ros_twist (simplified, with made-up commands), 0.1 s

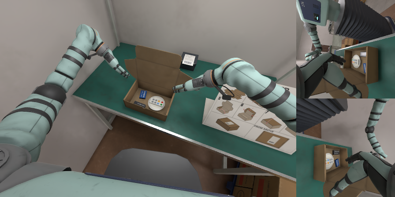R 449 -114 984, 45 12 -88, -27 96 -1, 81, tips 13 -10 103, 17 87 105, 3 90 105. L 536 209 985, 32 -33 -89, 71 70 0, 81, tips 13 11 103, 18 -89 104, 4 -89 105. Base. Head 7 52. Camera 108 10 1404, 54 8 -84, 13 -99 -1

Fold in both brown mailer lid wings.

right_twist: {linear: {x: 0.144, y: -0.039, z: 0.005}, angular: {x: 0.00, y: 0.00, z: 0.00}}
right_gripper: {position: 0.081}
right_thumb: {thumb_x: 0.000, thumb_y: 0.000, thumb_z: 0.000}
right_index: {index_x: 0.000, index_y: 0.000, index_z: 0.000}
right_middle: {middle_x: 0.000, middle_y: 0.000, middle_z: 0.000}
left_twist: {linear: {x: 0.145, y: -0.044, z: 0.003}, angular: {x: 0.00, y: 0.00, z: 0.00}}
left_gripper: {position: 0.081}
left_thumb: {thumb_x: 0.000, thumb_y: 0.000, thumb_z: 0.000}
left_index: {index_x: 0.000, index_y: 0.000, index_z: 0.000}
left_middle: {middle_x: 0.000, middle_y: 0.000, middle_z: 0.000}
cmd_vel: {linear: {x: 0.000, y: 0.000}, angular: {z: 0.00}}
head: {pan: 0.00, tilt: 0.00}
